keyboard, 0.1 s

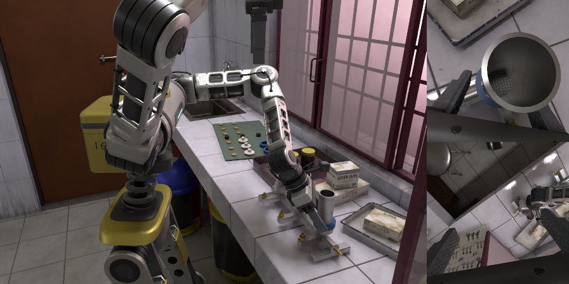R 82 111 690, 0 100 0, 6 0 100, 110. L 282 592 798, 55 83 -14, -24 0 -97, 69. Base. Camera 1506, -1 40 92, 100 4 0

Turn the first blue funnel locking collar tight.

L> f1 s1 q10 z5
